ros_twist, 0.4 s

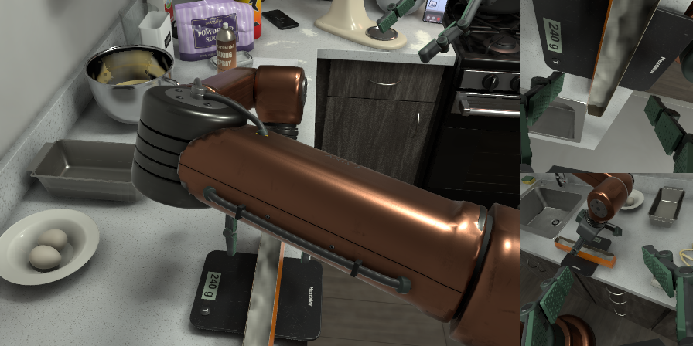R 509 -123 387, 20 80 -57, 98 -18 8, 96. L 475 198 110, -38 41 -83, -73 -69 0, 110. Camera 53 567 739, 60 -49 -64, -63 -78 1

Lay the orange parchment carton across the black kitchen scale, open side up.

right_twist: {linear: {x: 0.000, y: 0.000, z: 0.000}, angular: {x: 0.00, y: 0.00, z: 0.00}}
right_gripper: {position: 0.096}
left_twist: {linear: {x: 0.026, y: -0.029, z: 0.150}, angular: {x: 0.00, y: 0.00, z: 0.00}}
left_gripper: {position: 0.110}
